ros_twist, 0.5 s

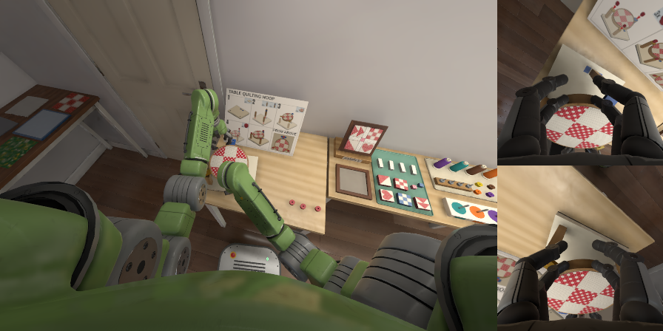R 387 86 988, 30 6 -95, -44 89 -9, 36, tips 19 -26 147, 18 26 147, -18 27 147, -18 -26 147. L 579 189 1027, 10 -6 -99, 44 -89 9, 37, tips 18 26 146, 18 -26 147, -18 -26 147, -18 26 146. Base. Camera 101 8 1649, 51 5 -86, 10 -99 0

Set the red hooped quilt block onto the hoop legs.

right_twist: {linear: {x: -0.001, y: -0.001, z: -0.022}, angular: {x: 0.00, y: 0.00, z: 0.00}}
right_gripper: {position: 0.036}
right_thumb: {thumb_x: 0.000, thumb_y: 0.000, thumb_z: 0.000}
right_index: {index_x: 0.000, index_y: 0.000, index_z: 0.000}
right_middle: {middle_x: 0.000, middle_y: -0.001, middle_z: -0.002}
right_ring: {ring_x: 0.000, ring_y: 0.000, ring_z: 0.000}
left_twist: {linear: {x: 0.000, y: -0.001, z: -0.022}, angular: {x: 0.01, y: 0.00, z: 0.00}}
left_gripper: {position: 0.036}
left_thumb: {thumb_x: 0.000, thumb_y: 0.000, thumb_z: 0.000}
left_index: {index_x: 0.000, index_y: 0.000, index_z: 0.000}
left_middle: {middle_x: 0.000, middle_y: 0.000, middle_z: 0.000}
left_ring: {ring_x: 0.000, ring_y: 0.000, ring_z: 0.000}
cmd_vel: {linear: {x: 0.000, y: 0.000}, angular: {z: 0.000}}
